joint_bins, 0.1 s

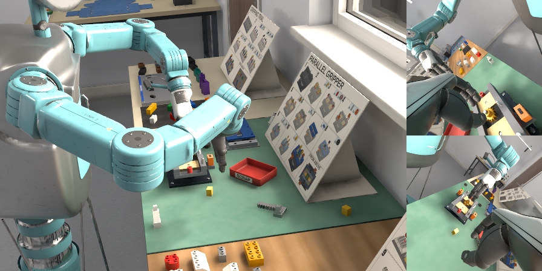R joints 85 50 -77 100 106 -65 -46, 488 -160 134, 0 0 -100, 1 100 0, 18, tips 15 24 124, 15 70 126, 6 43 74. L joints 91 40 -91 118 82 -48 -10, 422 35 114, 6 -3 -100, -8 100 -4, 25, tips 15 -27 124, 24 -66 125, 7 -67 125. Torso joints 233. Base. Camera 313 -1352 773, 10 90 -42, 99 -14 -6

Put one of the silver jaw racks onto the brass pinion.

128 128 128 128 128 128 128 48 128 128 128 128 128 128 128 128 128 128 128 128 128 128 128 128 66 128 128 128 128 128 128 128 128 128 128 128 128 128
